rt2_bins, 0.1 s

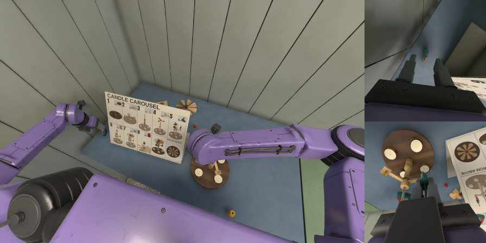R 328 2 176, 26 -3 -97, 11 99 0, 16. L 350 580 78, 24 8 -97, 32 -95 0, 42. Base. Head 17 56. Camera 118 21 710, 54 16 -83, 29 -96 0

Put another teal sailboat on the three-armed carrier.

0 127 128 128 128 128 128 229 128 128 128 128 128 128 142 128 128 128 128 128
